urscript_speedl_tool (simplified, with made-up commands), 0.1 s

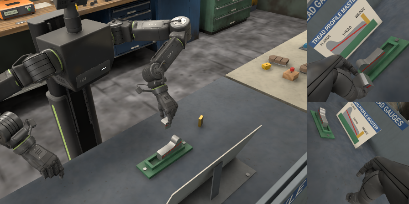R -344 655 567, 0 100 1, 94 0 -35, 27, tips 13 12 105, 12 67 106, 5 37 62, -8 34 55, -18 33 50. L 18 702 861, 0 100 1, -57 -1 82, 15, tips 13 -20 104, 12 -57 105, 5 -38 53, -8 -35 47, -18 -35 43. Base. Camera 806, -3 57 82, 100 5 0

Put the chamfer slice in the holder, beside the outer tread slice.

right: speedl(in_tool([0.000, 0.000, 0.000, 0.00, 0.00, 0.00]), a=5)
right: rq_move(168)
right: set_thumb([0.000, 0.000, 0.000])
right: set_index([0.000, 0.000, 0.000])
right: set_middle([0.000, 0.000, 0.000])
right: set_ring([0.000, 0.000, 0.000])
right: set_little([0.000, 0.000, 0.000])
left: speedl(in_tool([0.189, -0.127, -0.045, 0.00, 0.00, -0.15]), a=5)
left: rq_move(253)
left: set_thumb([0.000, 0.000, 0.000])
left: set_index([0.000, 0.000, 0.000])
left: set_middle([0.000, 0.000, 0.000])
left: set_ring([0.000, 0.000, 0.000])
left: set_little([0.000, 0.000, 0.000])
set_base([0.000, 0.000, 0.00])
